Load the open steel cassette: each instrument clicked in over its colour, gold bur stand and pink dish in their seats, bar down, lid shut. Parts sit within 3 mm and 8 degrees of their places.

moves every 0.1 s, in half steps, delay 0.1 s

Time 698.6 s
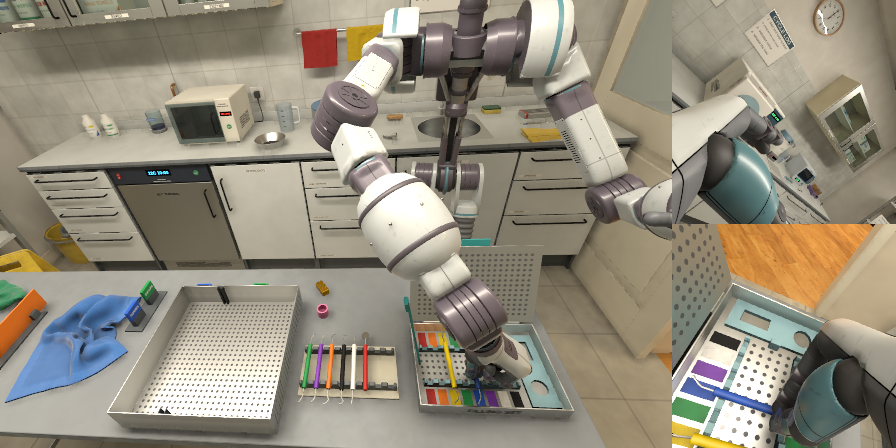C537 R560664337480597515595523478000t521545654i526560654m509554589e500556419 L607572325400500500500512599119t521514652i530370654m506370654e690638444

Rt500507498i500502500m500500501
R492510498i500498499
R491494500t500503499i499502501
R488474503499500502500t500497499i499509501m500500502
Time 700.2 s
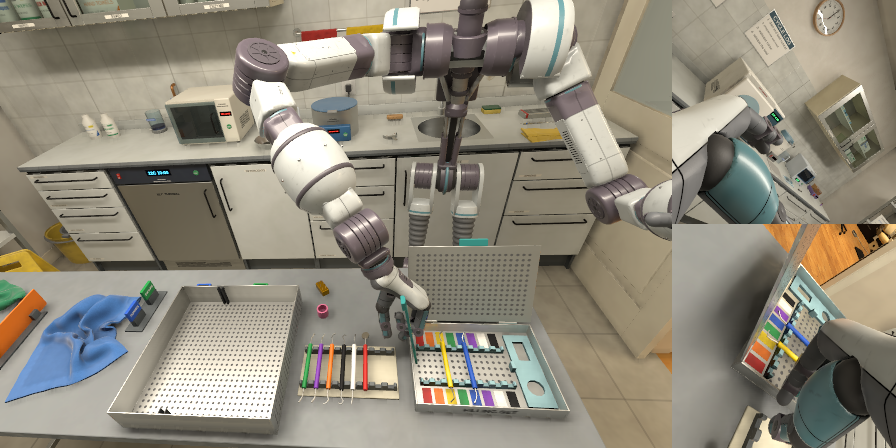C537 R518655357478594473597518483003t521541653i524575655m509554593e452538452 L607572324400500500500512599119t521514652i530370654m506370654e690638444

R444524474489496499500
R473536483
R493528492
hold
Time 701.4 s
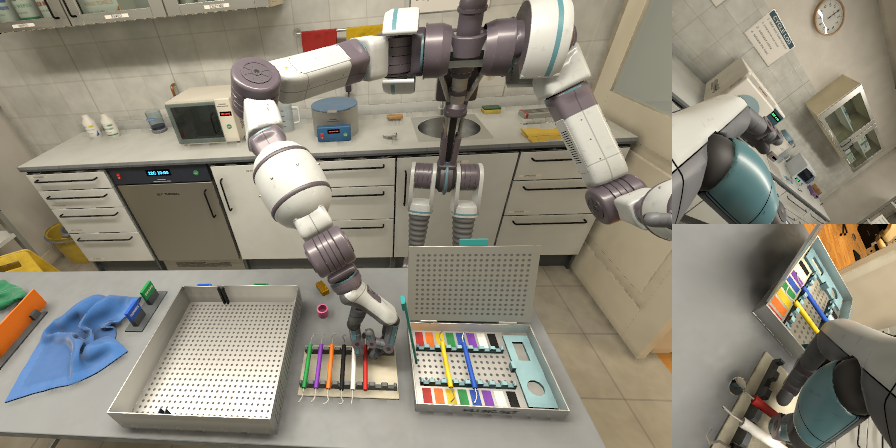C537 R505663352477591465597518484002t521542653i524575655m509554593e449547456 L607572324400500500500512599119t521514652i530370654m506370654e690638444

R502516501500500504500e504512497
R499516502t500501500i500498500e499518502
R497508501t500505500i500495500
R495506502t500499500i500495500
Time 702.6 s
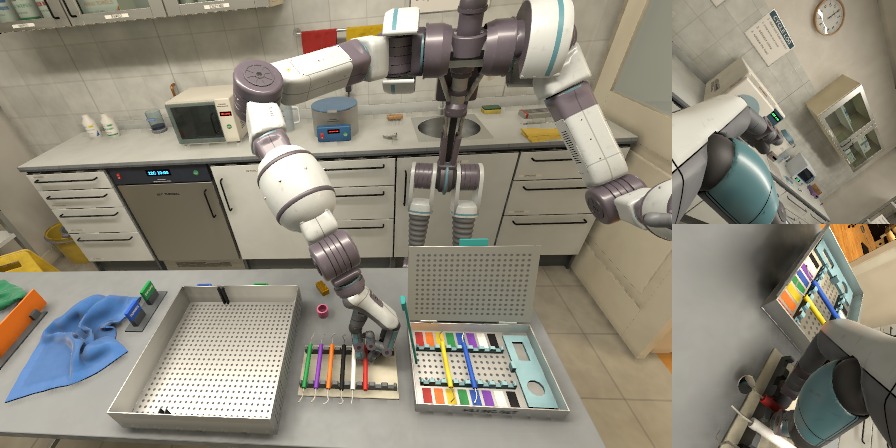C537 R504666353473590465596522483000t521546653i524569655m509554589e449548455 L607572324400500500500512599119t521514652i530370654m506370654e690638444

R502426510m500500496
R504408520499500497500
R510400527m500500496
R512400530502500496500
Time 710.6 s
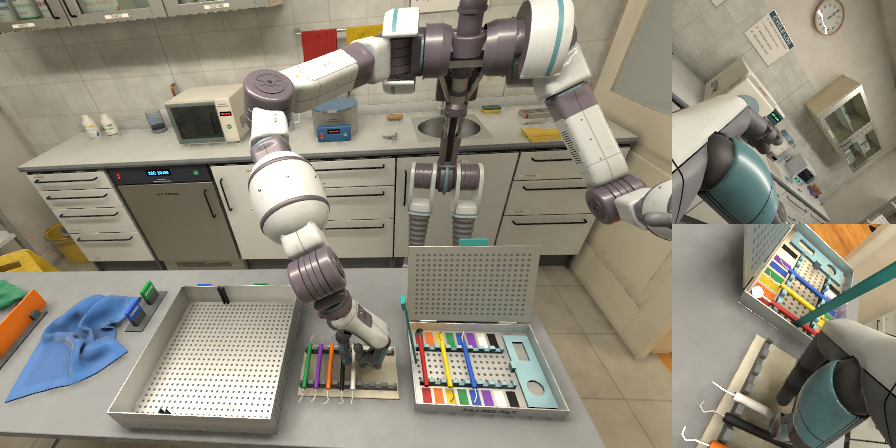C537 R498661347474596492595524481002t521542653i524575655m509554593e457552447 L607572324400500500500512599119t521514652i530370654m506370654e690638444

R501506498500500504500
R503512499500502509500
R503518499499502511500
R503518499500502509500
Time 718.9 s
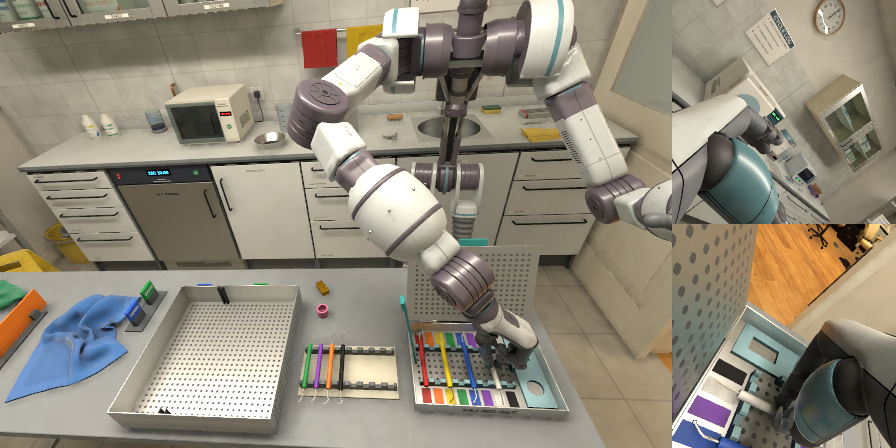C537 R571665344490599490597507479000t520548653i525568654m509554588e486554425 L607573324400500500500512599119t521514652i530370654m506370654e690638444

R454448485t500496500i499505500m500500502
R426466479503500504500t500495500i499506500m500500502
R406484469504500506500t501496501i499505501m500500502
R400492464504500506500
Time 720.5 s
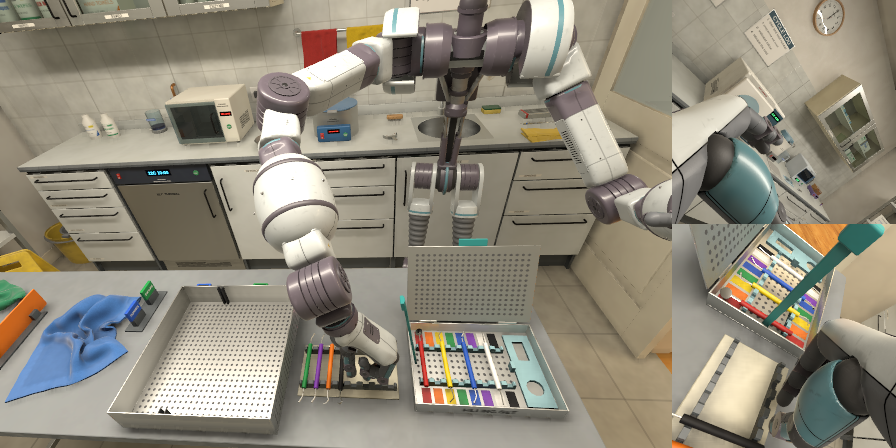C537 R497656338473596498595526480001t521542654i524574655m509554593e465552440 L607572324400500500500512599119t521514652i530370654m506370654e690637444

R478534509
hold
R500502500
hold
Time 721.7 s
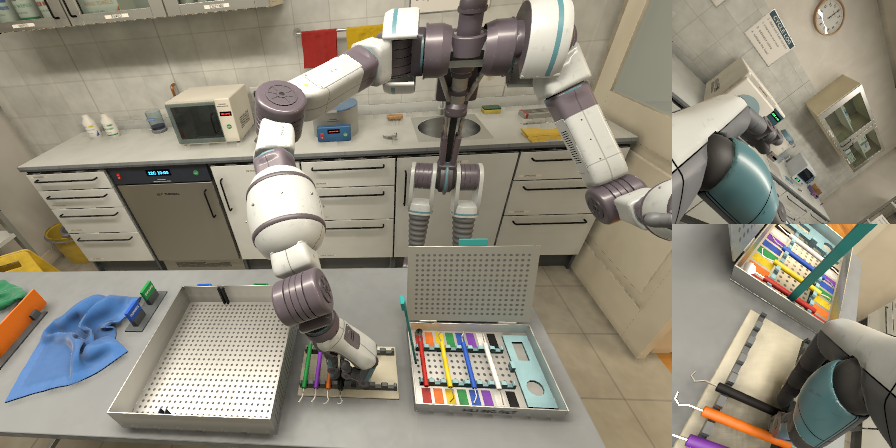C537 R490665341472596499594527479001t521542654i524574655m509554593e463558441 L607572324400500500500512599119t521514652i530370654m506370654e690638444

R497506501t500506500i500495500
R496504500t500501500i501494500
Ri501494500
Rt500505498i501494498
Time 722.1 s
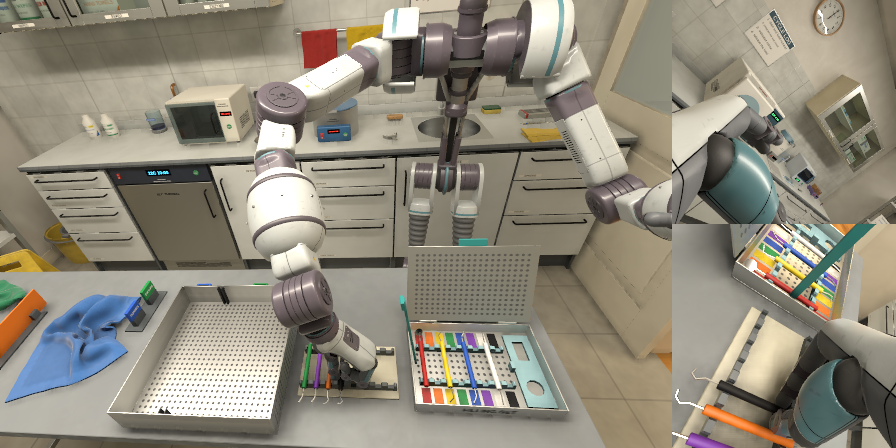C537 R490666341472596499594527479000t521545654i524571656m509554593e464558441 L607572324400500500500512599119t521514652i530370654m506370654e690637444

Rt501511497i502489496m500500496
Rt501517495i502486494
R498498499m500500496
R504480497i502485494m500500496
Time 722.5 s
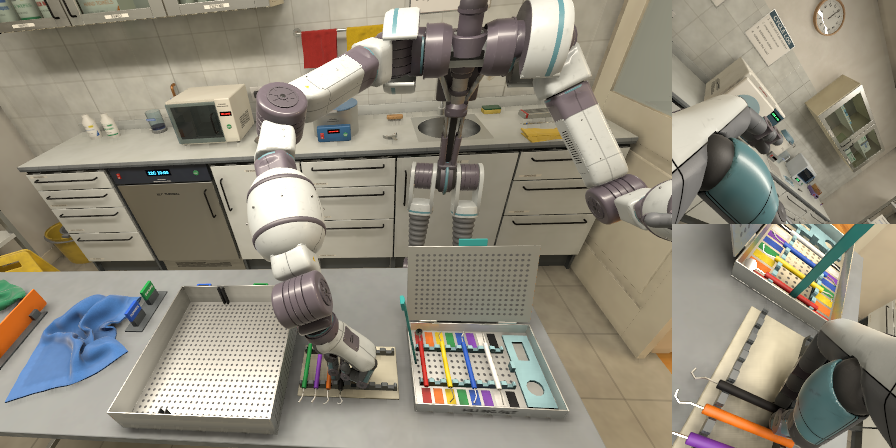C537 R490666341472596499594527479000t522545653i525570656m509554591e464558441 L607573324400500500500512599119t521514652i530370654m506370654e690638444

R511460490i503484494m500500496
R533450476499500497500m500500496e517470483
R556456460m500500496e537480469
R572474445502500496500e556500456
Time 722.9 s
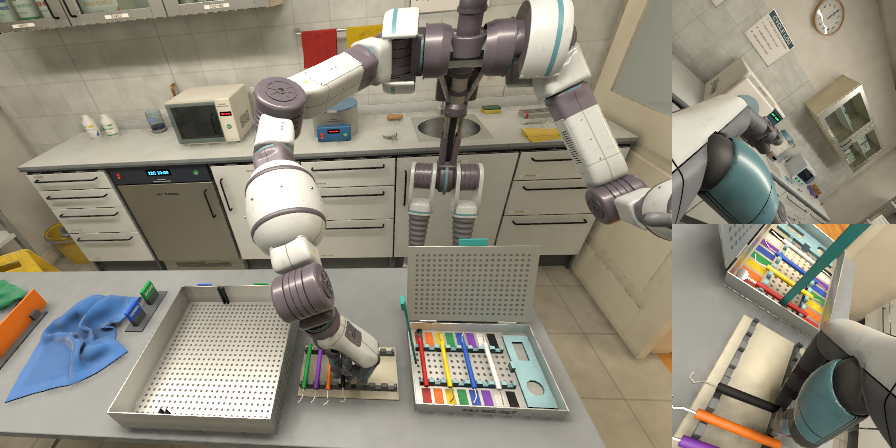C537 R493659338473596499594526479000t521546653i525570655m509554585e464554440 L607572324400500500500512599119t521514652i530370654m506370654e690637444

R579486435500500496500t502514495m500500496e569514448
R581492432500500496500t502510497i501489496
R579484431498500495500t503511497i502487496m500501497
R581484441498500495500t502507498i501492497
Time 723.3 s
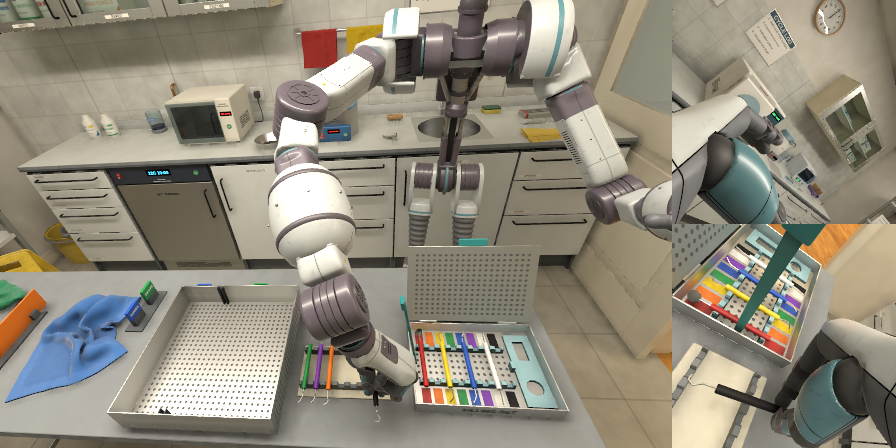C537 R507656328476597499595524479000t521547653i525570655m509554581e478556430 L607573324400500500500512599119t521514652i530370654m506370654e690638444

R587488452498500495500t502509498i502490497
R592492473498500495500t502510497
R597502497498500495500
R596508521498500495500i502488496
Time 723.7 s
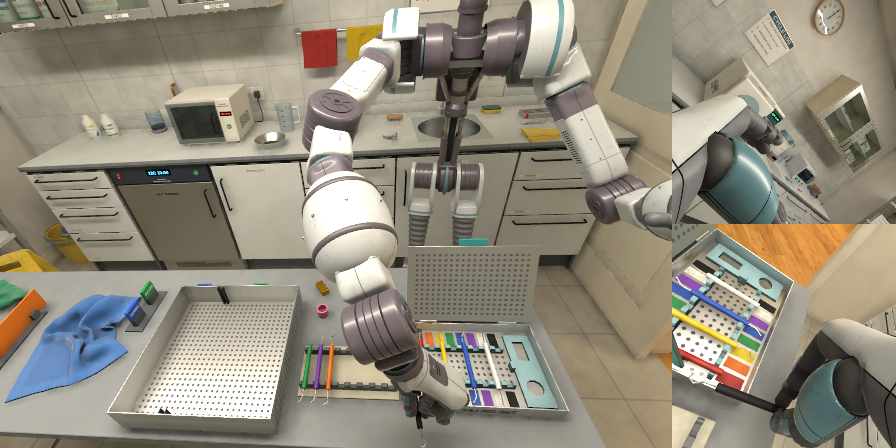C537 R527653316480598499596519479000t521546653i525571655m509555579e494559422 L607572324400500500500512599119t521514652i530370654m506370654e690637444

R596508536499500493500t502511497i502487496
R591508545499500493500t502512496i502486495
R592508550499500493500t502513496i502484495
R591504547499500493500t502514495i502484494
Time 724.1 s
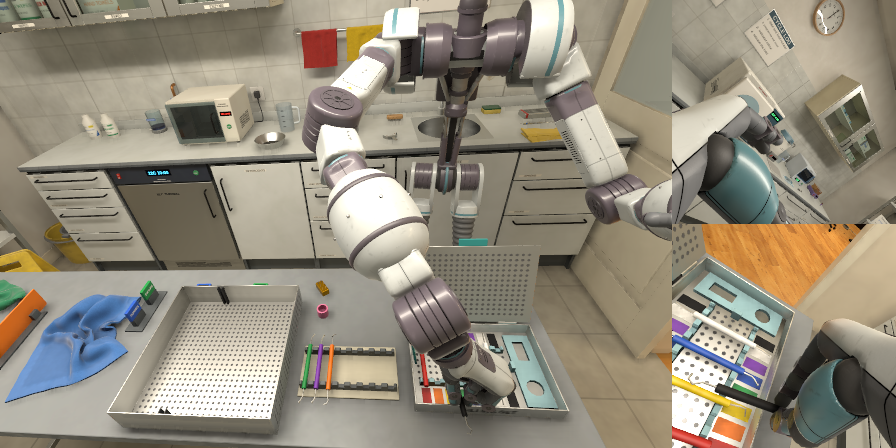C537 R548654322484599498597515479000t521546653i525570656m509555579e493557422 L607572324400500500500512599119t521514652i530370654m506370654e690638444

R593504546501500494500
R591512547
R583520544e520488490
R561530531e519498491
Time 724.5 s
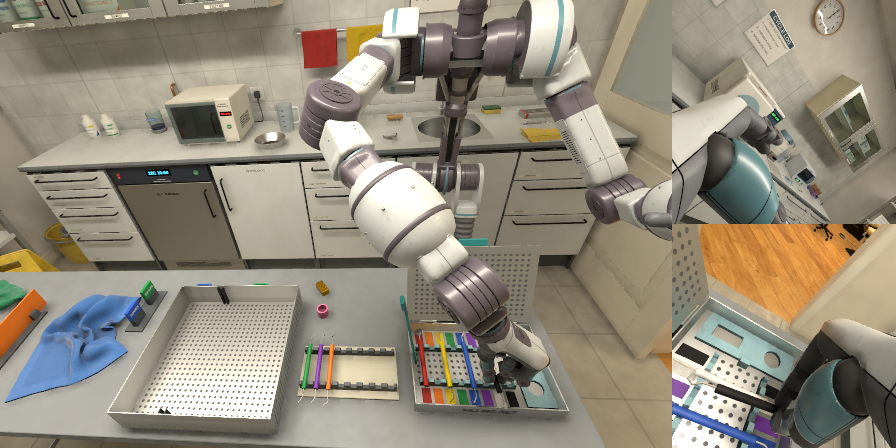C537 R567656332487599498597512479000t521546653i525570655m509555579e493554422 L607572324400500500500512599119t521514652i530370654m506370654e690638444

R538534518t503513496i502487495e516512494
R515526509t502509498i501491497e507516499
R502508501t502507499i500493498e500506500
Rt502508498i501492497e499498502
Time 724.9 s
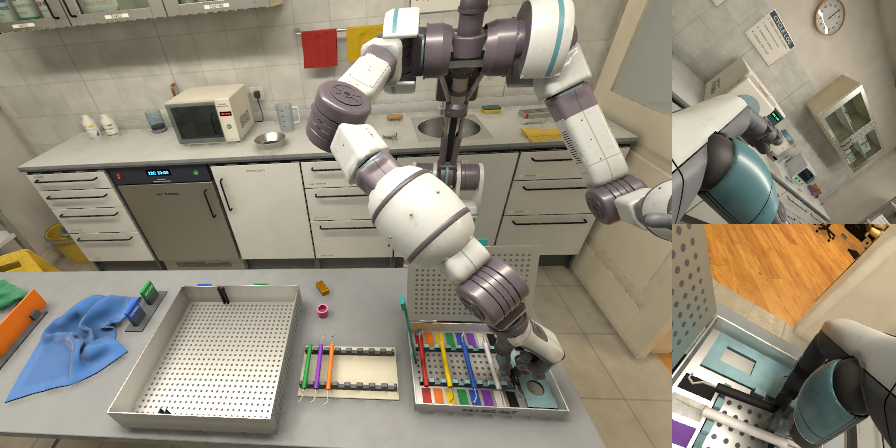C537 R577662337487599498597512479000t521546653i525570655m509555579e497555420 L607573324400500500500512599119t521514652i530370654m506370654e690638444

Rt502507498i501492498
Rt502506498i501493498m500500501
R500504500503500499500t502505498i501494498m500500502
R499512502507502499500t501504499m500500503
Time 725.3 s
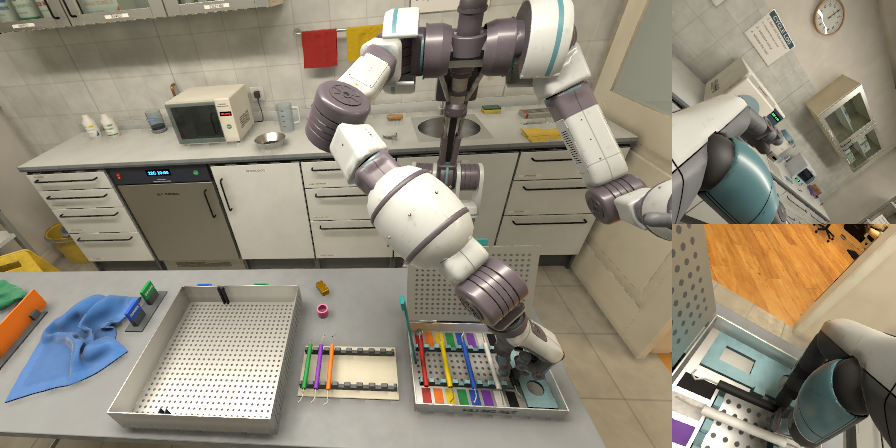C537 R576662337487599498597512479000t522546654i524571656m509555579e497555420 L607572324400500500500512599119t521514652i530370654m506370654e690638444

R499516502507502499500i501495498m500499503
R500514500t500503499i500496499
Rt500502500i500499500m500500499
Rt500500499i500501500
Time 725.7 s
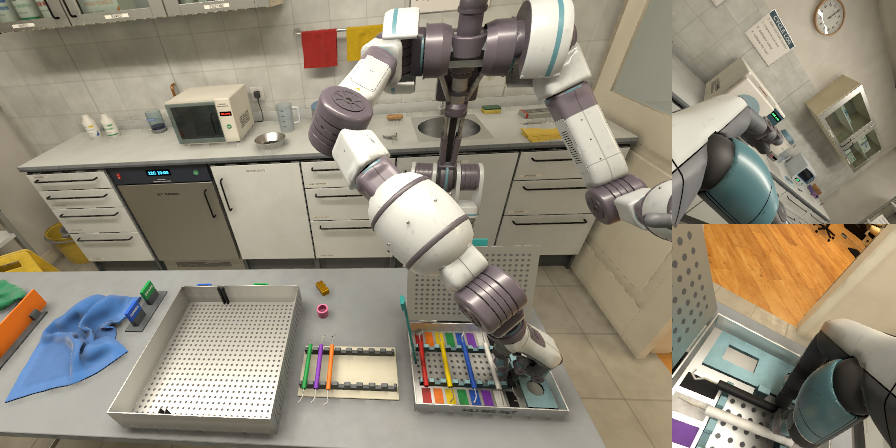C537 R576665337488599502597512478000t522545654i524570655m509555582e498558420 L607573324400500500500512599119t521514652i530370654m506370654e690638444

R502500501t500499500
Rt500499500i500501500
Rt500499500i500501500
Rt500496500i499503500
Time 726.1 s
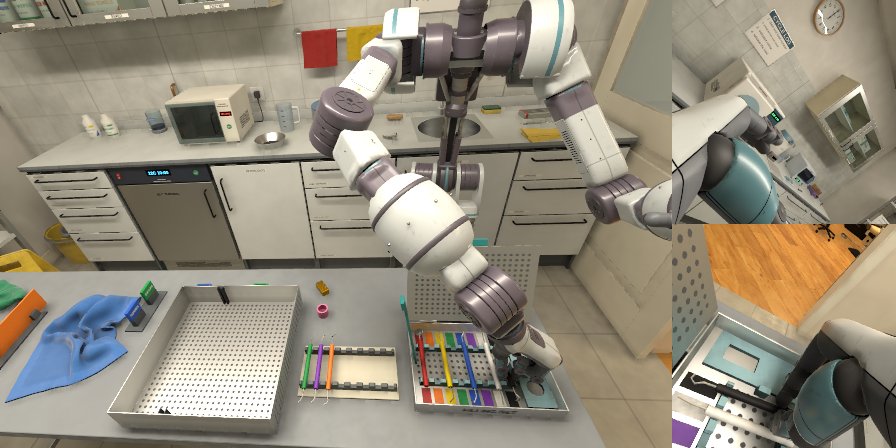C537 R576665337488599502597512478000t522544653i524572655m509555581e498558420 L607572324400500500500512599119t521514652i530370654m506370654e690638444

Rt500494500i499505500m500500503
Rt500493500
R498500499t500493500i500502500m500497506
Rm500497506
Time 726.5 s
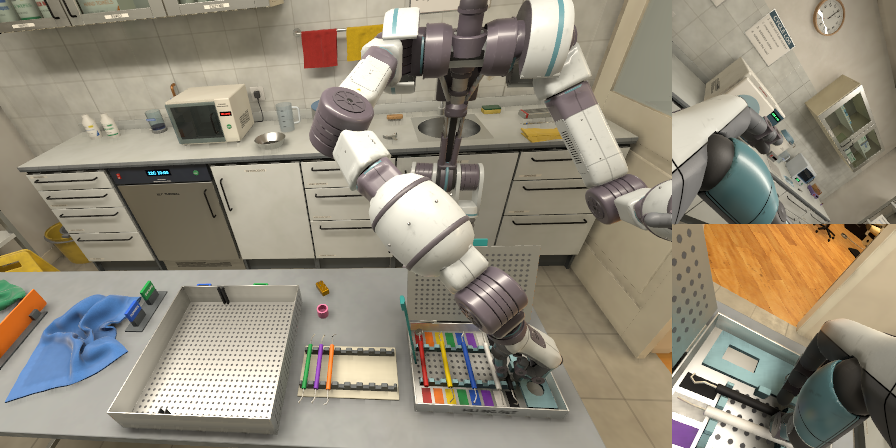C537 R577665337488599502597512478003t522542653i523576655m509555583e499558420 L607572324400500500500512599119t521514652i530370654m506370654e690638444

Rt499494501m500499505
Rt499494501m500500503
R498498499m500501503
R498496499t499495501
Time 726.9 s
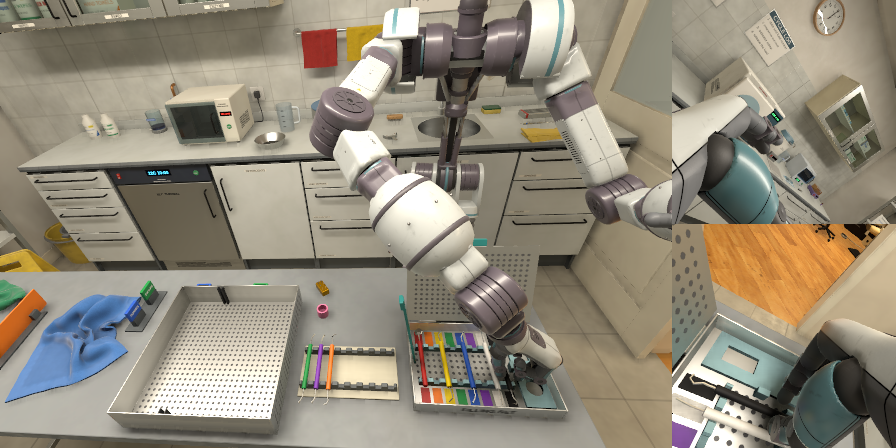C537 R576665337488599502597512478004t522540652i524577655m509553589e499558420 L607572324400500500500512599119t521514652i530370654m506370654e690638444

Rm500501502
R499498502t499497501m500501502
Rt500501501
R500500500
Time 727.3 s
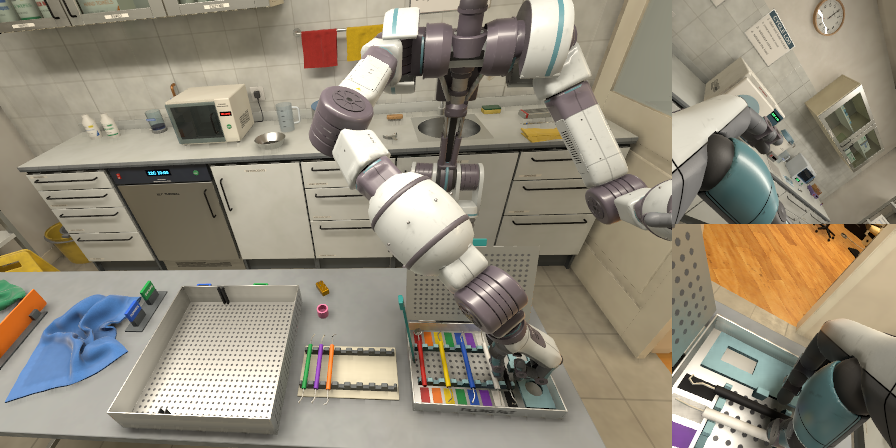C537 R576664337488599502597512478009t521535653i524577655m509554592e498558420 L607572324400500500500512599119t521514652i530370654m506370654e690638444

Rt500502500i500497500
R500496500495502496500t500502499i500494500
R499490502492502494500i501493500
Ri501493499
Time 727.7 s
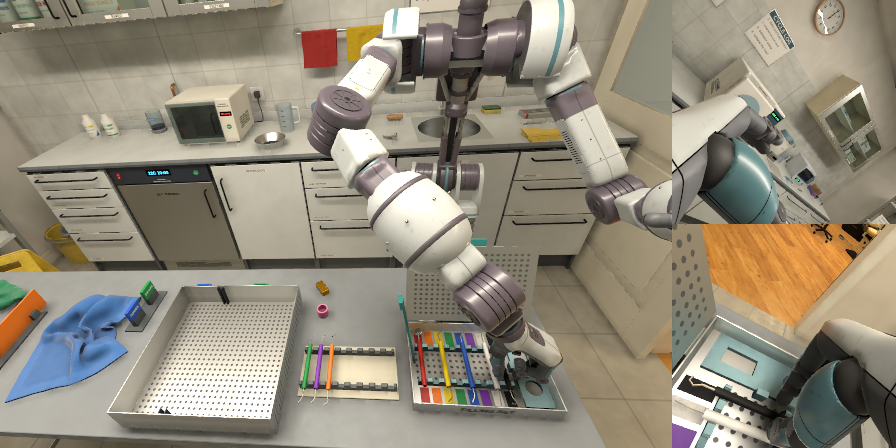C537 R576664337490599500597510477006t521537654i524573656m509554593e497558420 L607573324400500500500512599119t521514652i530370654m506370654e690638444

Ri501493500
Rt500504500i500496499
Rt500501500i500499500
R501502498498500499500t500504500i500498500
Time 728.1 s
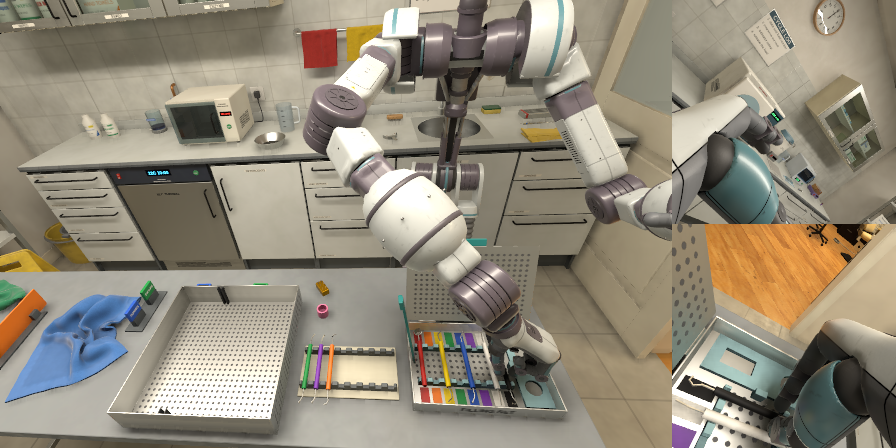C537 R576663337491600498597509477001t521538653i525566655m509554593e495557421 L607572324400500500500512599119t521514652i530370654m506370654e690638444

R500504500t500505500
R497504501i500498500
R497502501t500505500
R498504499t500505500
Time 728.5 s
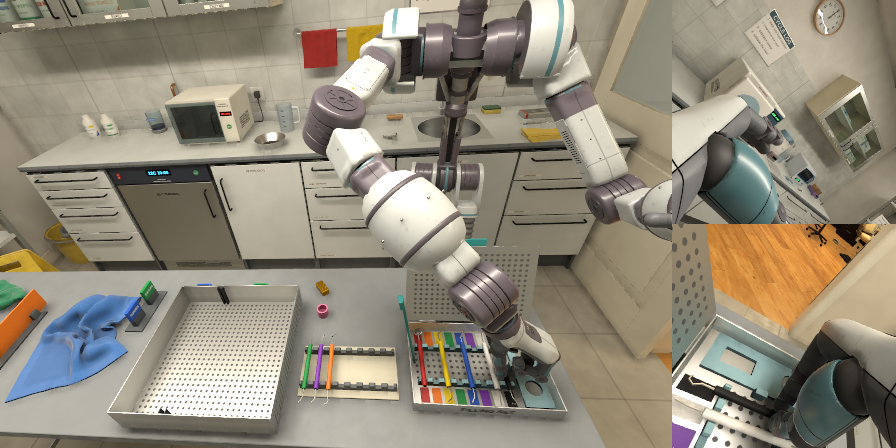C537 R576663337491600498597508477000t522544653i525565655m509554593e495558421 L607572324400500500500512599119t521514652i530370654m506370654e690638444

R500508500t500505500
R497512501t500505500
R497514501t500502499i500498499
R497518501t500504498i501494498m500500497
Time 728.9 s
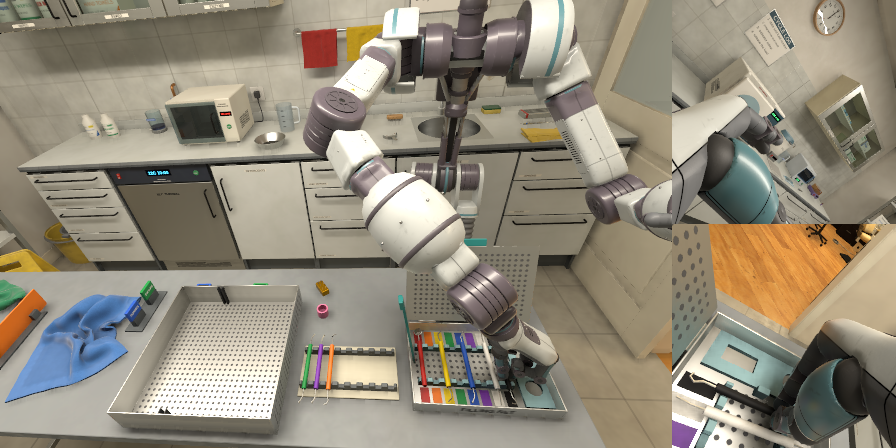C537 R576665337491600497597508477000t522548654i525565655m509554593e495558422 L607572324400500500500512599119t521514652i530370654m506370654e690638444

R496520500t500506498i501492498m500500496
R496520500
R495520502502500501500m500500497
Ri501495498m500500497
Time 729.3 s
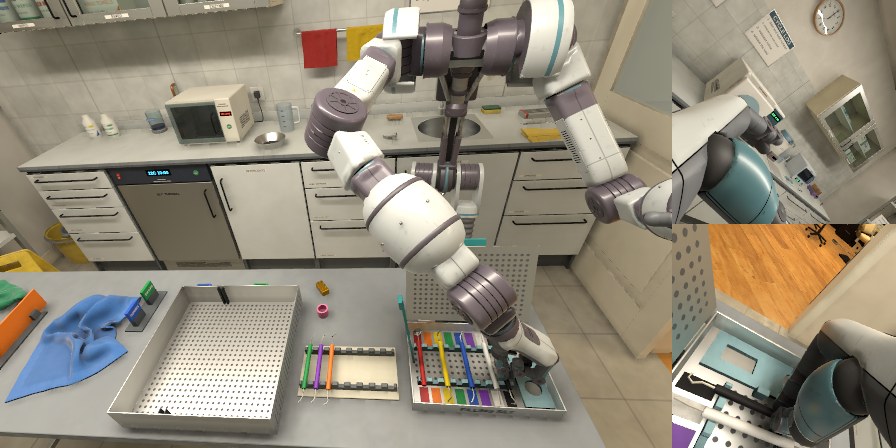C537 R576665337491600497597508477000t521547654i526561654m509554589e495559422 L607572325400500500500512599119t521514652i530370654m506370654e690638444

Rt501507498
R496516500t501505498i501497499m500500499
R496500500t500502499i500499500m500500501
R495482502t500501500i500501501
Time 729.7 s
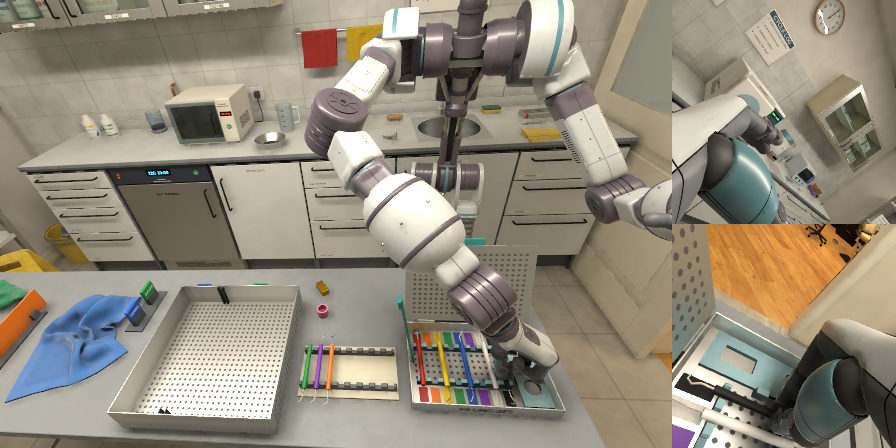C537 R576665337491600498597508477000t521545654i526560654m509554587e495559421 L607573324400500500500512599119t521514652i530370654m506370654e689638444

R486460507t500501500i499501500
R472446513t501498500i499506501m500500503
R444460529496498503500t501496500i498512502m500500504
R421482542493496506500t501494499i498514501m500500504
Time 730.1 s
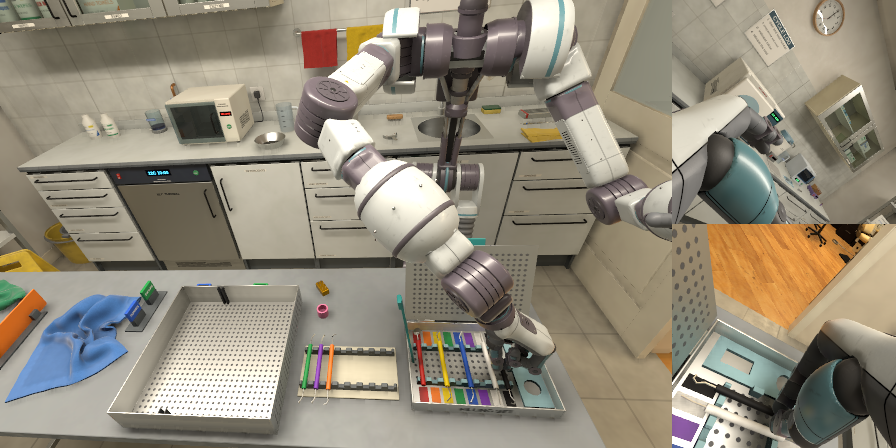C537 R572657339491600497597508477000t521543654i526562654m509554589e491553423 L607572324400500500500512599119t521514652i530370654m506370654e690638443

R405496546490496506500t500496500
R404500545490496506500
R403502547489496508500t500501500i500503500m500500501
R404500545491496509500t500503500
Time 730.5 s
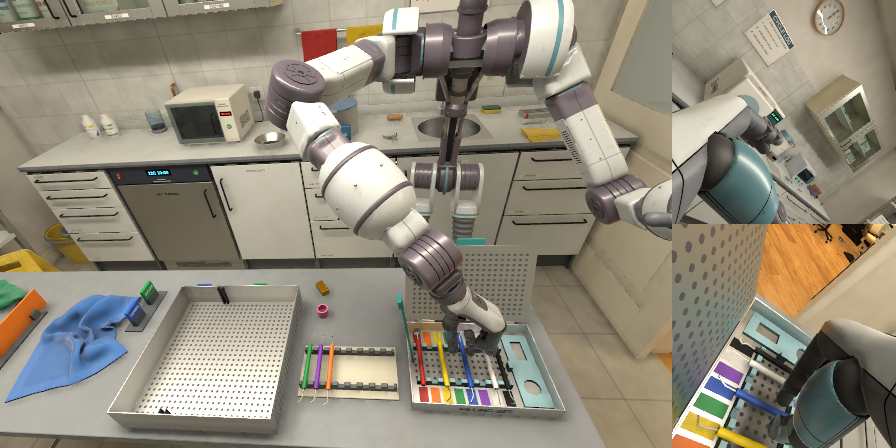C537 R552656348486598489597512479005t521539654i524574655m509554592e475546432 L607572324400500500500512599119t521514652i530370654m506370654e690638444

R403496543490496511500
R402498540489494510500
R399500532489494510500
R395506526489496508500
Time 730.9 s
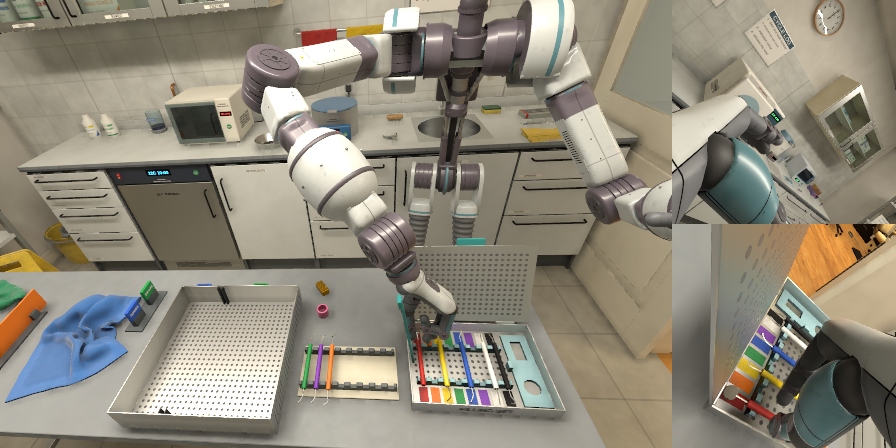C537 R531655356479596479597517481002t521542654i524575655m509554593e460539444 L607572324400500500500512599119t521514652i530370654m506370654e690638444

R396506515489496508500
R394506505489496508500
R396502495491496509500e464506543
R396502486491496509500e471508539
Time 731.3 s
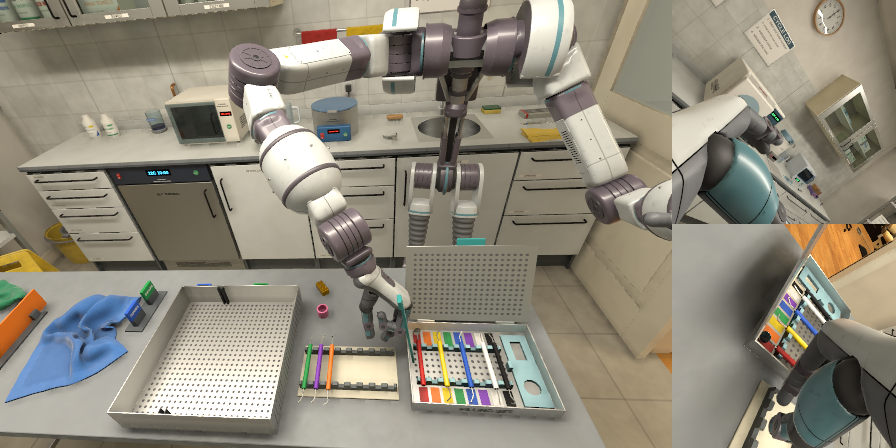C537 R508656359475592471596521483002t521542654i524575655m509554593e449540456 L607572324400500500500512599119t521514652i530370654m506370654e690638444

R399504479492496507500e476516533
R406512478493498506500
R435526483
R463534489
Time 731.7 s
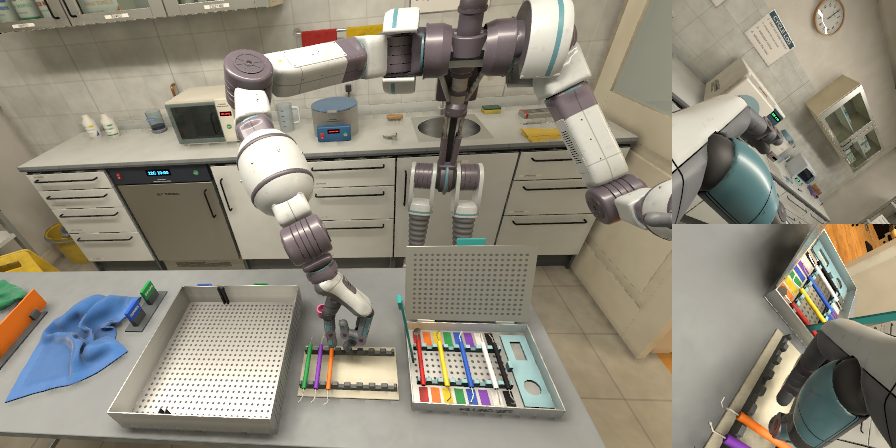C537 R488657355472589466596524484002t521542654i524575655m509554593e443543463 L607572324400500500500512599119t521514652i530370654m506370654e690638444

R487524494499500502500
hold
hold
R500500500
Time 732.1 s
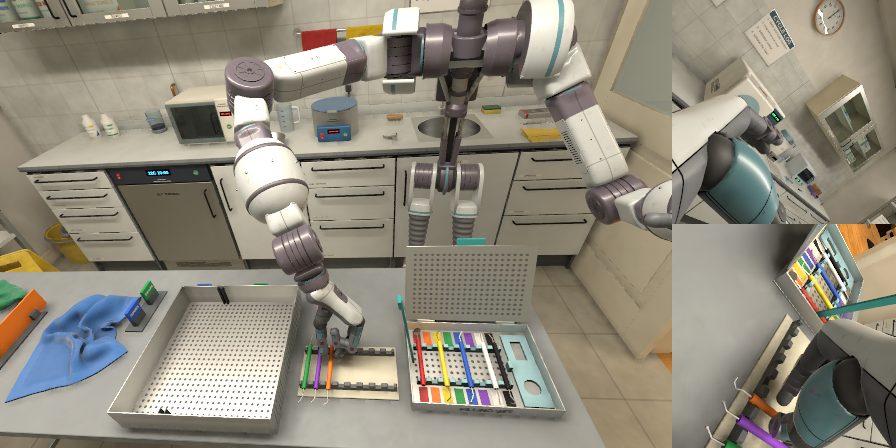C537 R485661353471589465595525484002t521542654i524575655m509554593e443547463 L607572324400500500500512599119t521514652i530370654m506370654e690638444

hold
R500510500
R500516500
R500520500
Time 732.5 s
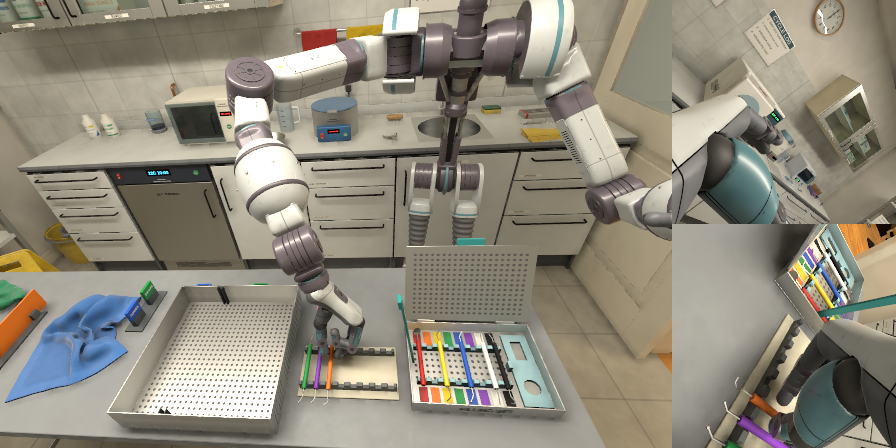C537 R485662353471589465595525484002t521542654i524575655m509554593e443547463 L607572324400500500500512599119t521514652i530370654m506370654e690638444

R499516497
R500514500
R500510500t500503500i500497500
R497506501499498502500t500506500i500494500
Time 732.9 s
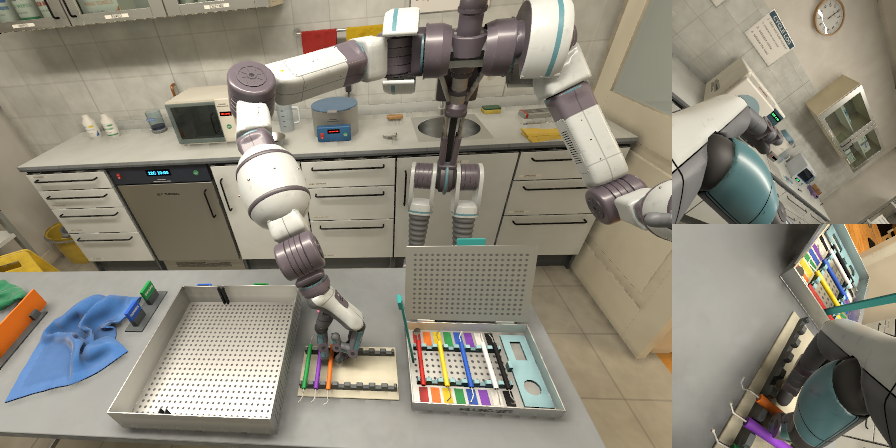C537 R485665353471589465595525484002t521542654i524575655m509554593e444550462 L607572324400500500500512599119t521514652i530370654m506370654e690638444

R496504500t500501500i500493500
R496502500500500500500i501493500
Rt501504498i501495498
Rt502510497i502491496m500500497
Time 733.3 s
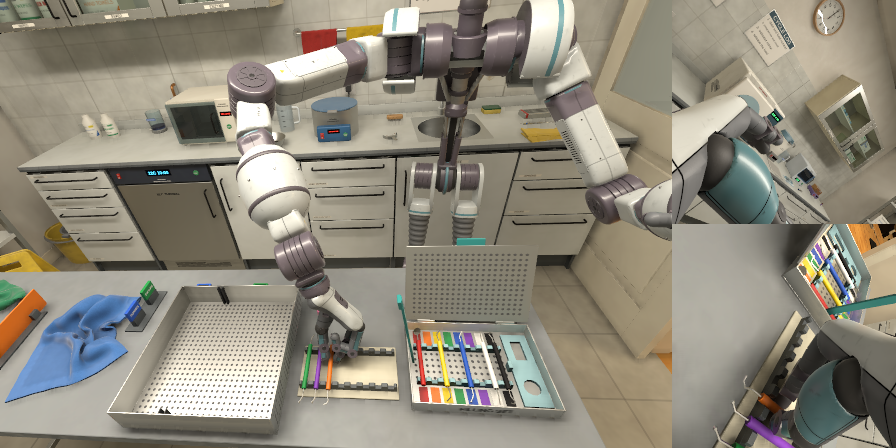C537 R485666353471589465595525484000t521544653i524570656m509554593e444550462 L607572324400500500500512599119t521514652i530370654m506370654e690638444

Rt502516495i502487494m500499496
Rt502516495i502486494
Rm500500496
R502488501m500500496
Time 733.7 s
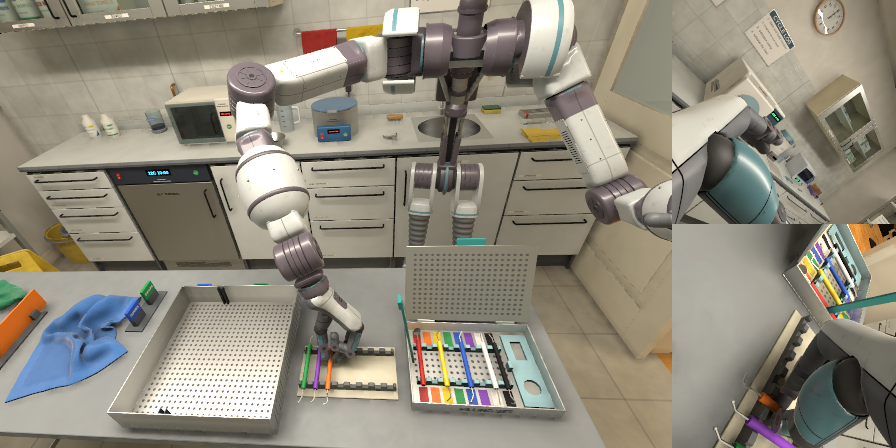C537 R484666353471589465595525484000t521546653i524570655m509553589e444550462 L607572324400500500500512599119t521514652i530370654m506370654e690638444

R505464503t502514496m500500496
R513434506m500500496
R524410511499500497500
R535402514500500496500m500500496
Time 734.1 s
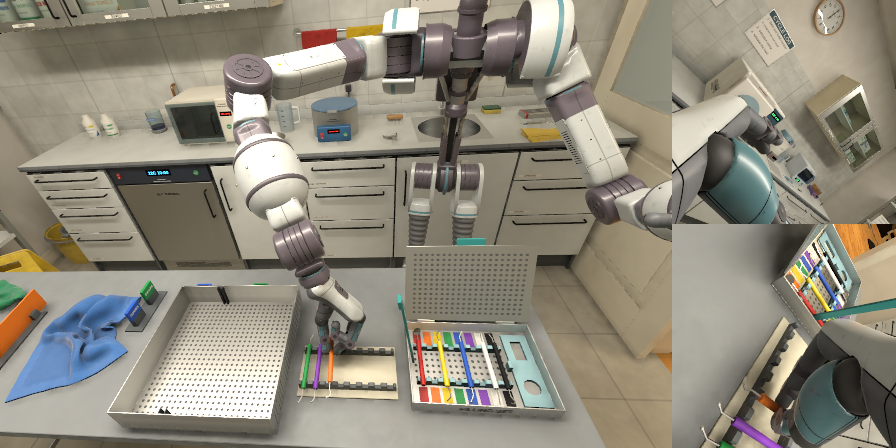C537 R486657354471589464595525484000t521547653i524570655m509554584e443546464 L607572324400500500500512599119t521514652i530370654m506370654e690638444

R543400516501500494500
R548404516500500491500m500501497e492448521
R550406515500500491500e496452518
R554406512500500491500e497456516
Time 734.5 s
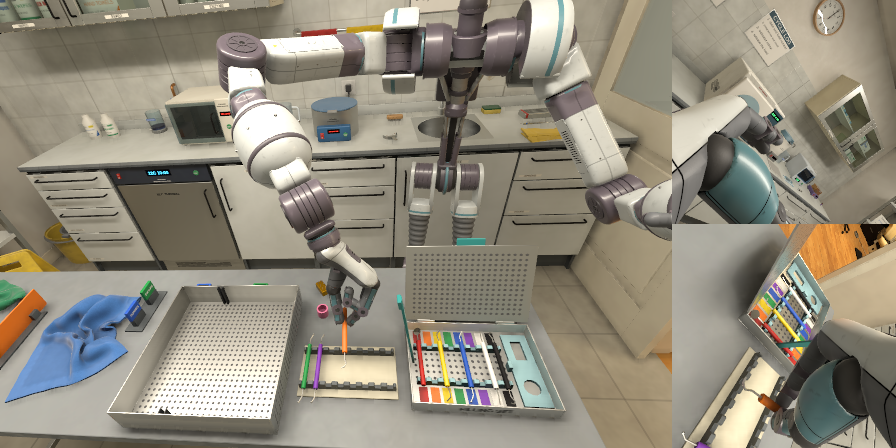C537 R495636357475590464597520484000t521547653i524570655m509554580e440534469 L607572324400500500500512599119t521514652i530370654m506370654e690638444

R557406509501500489500m500501499
R561410507502500490500
R564410501500500491500
R572422498500500491500
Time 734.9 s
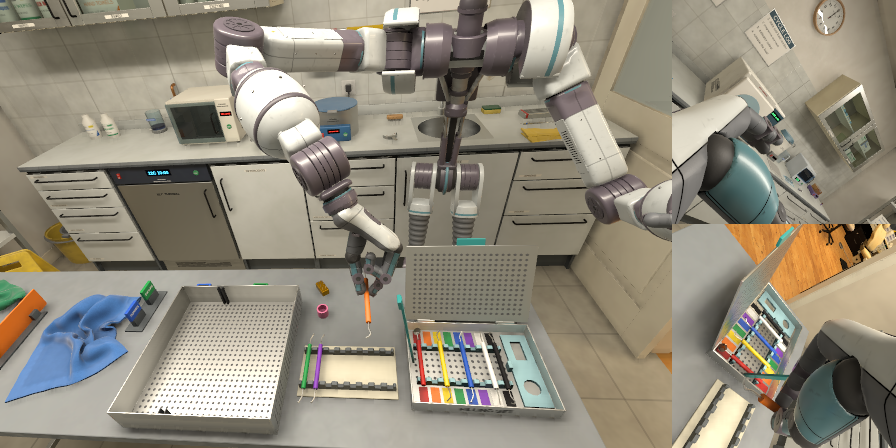C537 R508616359481591464598514484000t521547653i524570655m509555579e440526472 L607572324400500500500512599119t521514652i530370654m506370654e690638444

R576444498501502489500
R581478496500500491500
R580518498500500491500
R572560498500500491500e524516458
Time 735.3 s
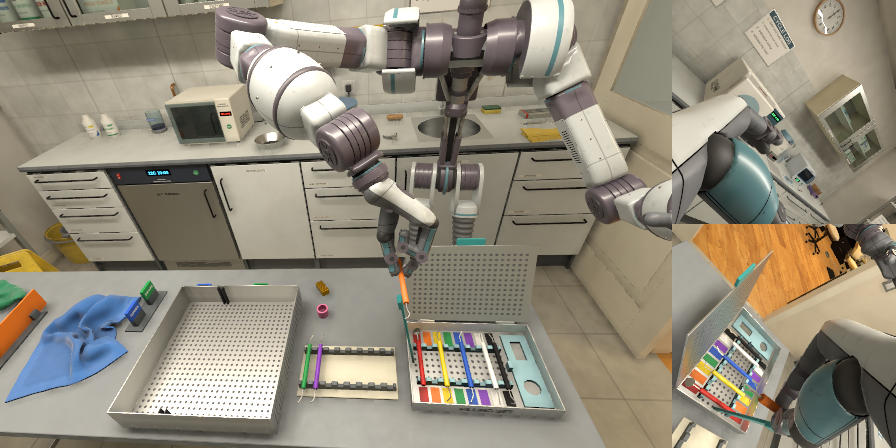C537 R522606359486592464598508483000t521547653i524570655m509556579e443520468 L607572324400500500500512599119t521514652i530370654m506370654e690638444

R557586496498500490500e521532459
R542598491498500490500e516548461
R527606489498500490500
R520610485497500492500
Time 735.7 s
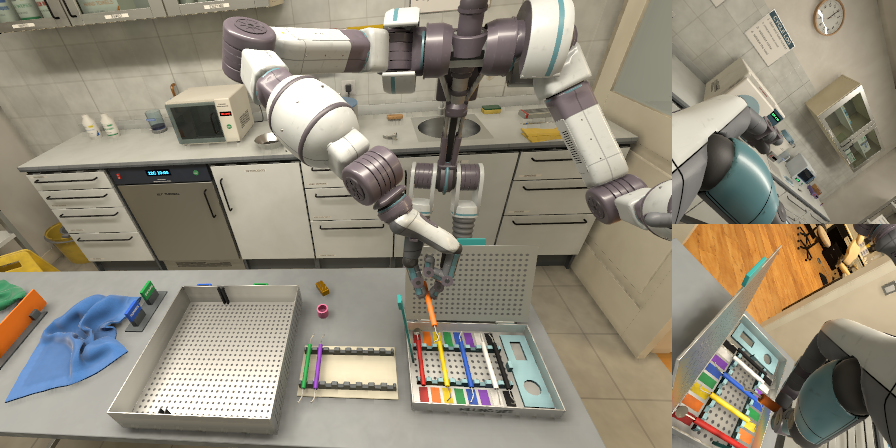C537 R536625358492593464598501483000t521547653i524570655m509556579e448526459 L607573324400500500500512599119t521514652i530370654m506370654e690637444

R513606482497500492500
R510608483
R508612484
R505598485
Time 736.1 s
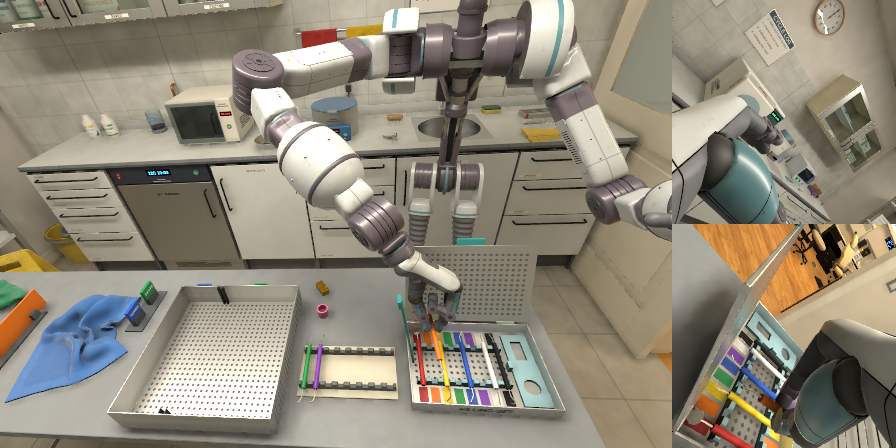C537 R539648354496593463598497483000t521547653i524570655m509556579e451542453 L607573324400500500500512599119t521514652i530370654m506370654e690638444

R502578490
R500550496t503514495i502485495
R500522500
hold
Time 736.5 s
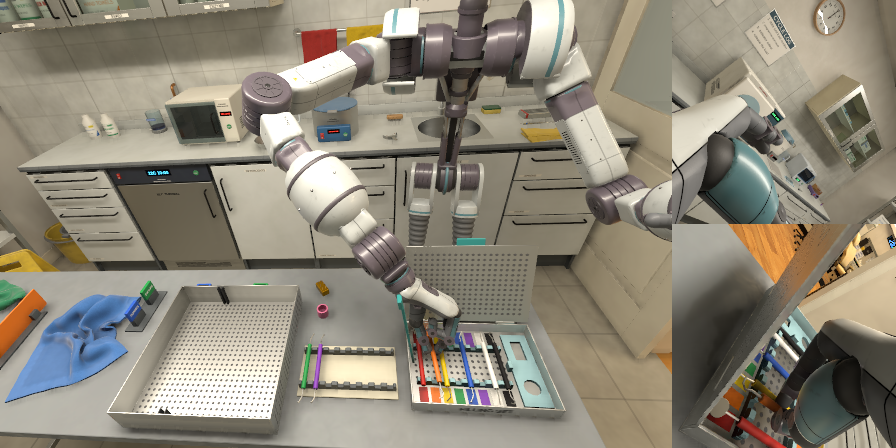C537 R540661352496593463598497483000t521547653i524570655m509556579e455554449 L607573324400500500500512599119t521514652i530370654m506370654e690638444

hold
hold
R498506499500502500500t503511497i502488496
R497508501500506500500t503509498i502490497
